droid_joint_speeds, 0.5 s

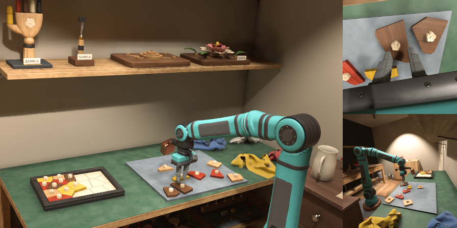R joints -5 -4 118 0 66 -1, 586 47 72, 0 1 -100, -10 99 1, 30. Camera -676 1107 896, 76 -58 -30, -58 -81 10

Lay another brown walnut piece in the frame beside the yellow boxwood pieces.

[0.01, 0.01, 0.03, 0.00, -0.04, -0.01, 0.73]
